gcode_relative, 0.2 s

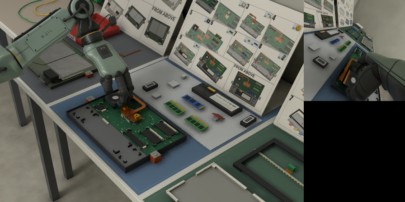R 529 63 36, 1 -3 -100, 37 -93 3, 53, tips 20 20 148, 31 93 150, 8 91 150, -13 52 67. Base. Camera 351 -1024 790, 21 79 -58, 96 -27 -3

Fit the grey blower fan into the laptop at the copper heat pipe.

G91 G1 X-0.2 Y0.3 Z7.0 A0.0 B0.0 C0.0 S68.7
M100 (thumb) -0.1 -1.6 -0.5
